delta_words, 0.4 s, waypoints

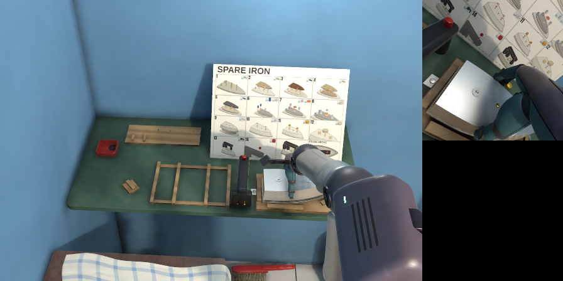R 232 1110 1037, 1 100 0, 4 -1 100, 83, tips 15 -2 125, 23 98 126, 6 95 126, -10 43 56, -22 42 51. Base. Camera 2014, 0 67 74, 100 0 0

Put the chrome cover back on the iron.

R right 1 down 8 cw 1 tipleft 1 close 15t502533500i499484502m500484499r500500500l500500500 B500500500
